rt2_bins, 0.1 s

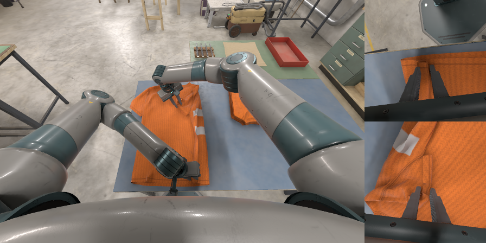R 679 26 836, 14 -26 -95, -48 83 -30, 23. L 252 -48 831, 1 -34 -94, -1 94 -34, 23. Base. Head 0 57. Camera 126 0 1501, 54 0 -84, 0 -100 0

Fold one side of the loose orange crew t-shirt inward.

0 126 133 128 128 128 128 209 128 133 128 132 128 128 208 128 128 128 128 128
